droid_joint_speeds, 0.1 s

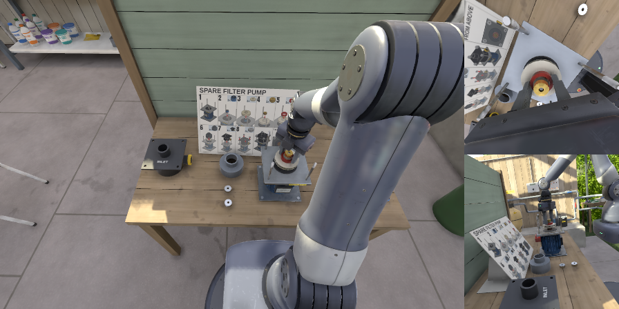R joints 3 30 101 0 50 40, 450 -22 204, 0 0 -100, -69 -72 0, 43. Torso joints 503. Base. Camera 14 156 799, 59 2 -81, 4 -100 0

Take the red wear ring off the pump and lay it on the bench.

[0.01, -0.07, -0.04, 0.00, 0.10, -0.01, 0.70, 0.000, 0.000, 0.000, 0.00]
